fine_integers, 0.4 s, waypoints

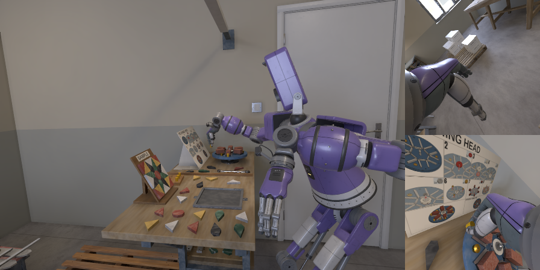R 375 -701 154, 0 1 -100, 26 -96 -1, 4, tips 15 33 124, 16 58 125, 7 45 63, -10 43 55. L 415 423 158, 0 0 -100, -64 -77 0, 96, tips 15 12 123, 21 -106 124, 4 -106 125, -13 -107 122. Base. Camera 662 984 480, -13 -98 -15, -99 14 -5
37494,-70104,15430,-31050,-4150,-6,366,1530,3285,12374,1577,5798,12526,676,4504,6307,-995,4281,5542,41504,42297,15832,29487,-10757,-27,9600,1508,1200,12308,2106,-10571,12421,399,-10626,12528,-1252,-10685,12156,0,0,0

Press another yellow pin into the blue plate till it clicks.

34462,-74318,11668,-31324,-2686,14,0,1711,4920,11804,1821,4177,11905,672,4507,6301,-993,4285,5535,41496,42290,15856,29494,-10758,-39,9600,1508,1200,12308,2106,-10571,12421,399,-10626,12528,-1252,-10685,12156,-2,3,0
